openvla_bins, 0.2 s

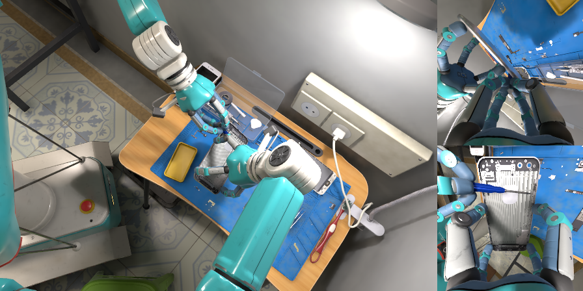R 6 44 686, -54 3 84, 13 99 5, 96, tips 0 -55 124, 53 0 124, 0 54 123, -56 0 124. L 4 -43 687, 55 67 50, -67 -1 74, 4, tips 0 8 123, 9 0 123, 0 -9 123, -10 0 124. Base. Camera 785, 5 -36 -93

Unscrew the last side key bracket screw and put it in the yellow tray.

128 128 128 128 128 128 163 128 128 128 128 128 128 128 128 128 128 128 128 127 127 127 128 128 128 0 128 128 128 128 128 128 128 128 128 128 128 128 128 128 128
